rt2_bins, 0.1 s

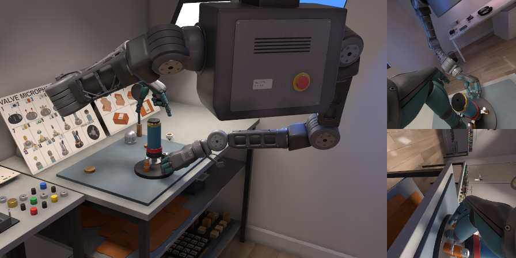R 356 170 37, 67 40 -62, -50 86 2, 5, tips 14 32 124, 15 60 126, 6 44 74, -10 40 66. L 418 203 243, 0 1 -100, 50 87 1, 71, tips 15 12 123, 16 -105 124, 6 -44 76, -10 -40 66. Base. Camera -975 498 738, 89 -28 -37, -29 -96 3

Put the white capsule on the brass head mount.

0 128 128 128 128 128 128 255 128 128 128 128 128 128 128 128 128 128 128 128 128 128 128 128 128 128 66 128 128 128 128 128 128 128 128 128 128 128 128 128 128 128
